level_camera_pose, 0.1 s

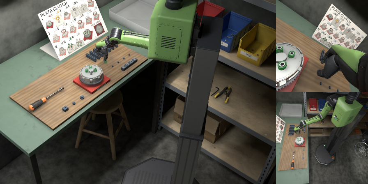R -153 1366 1719, 1 100 -1, -71 1 71, 14, tips 15 26 124, 15 68 125, 7 43 74, -10 40 66. Base. Camera 2317, 3 69 73, 100 -4 0
R462841680501600499429501571014t500500500i500500500m500500500r500500500 B500500500

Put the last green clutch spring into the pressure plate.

R465845690500600500439500579014
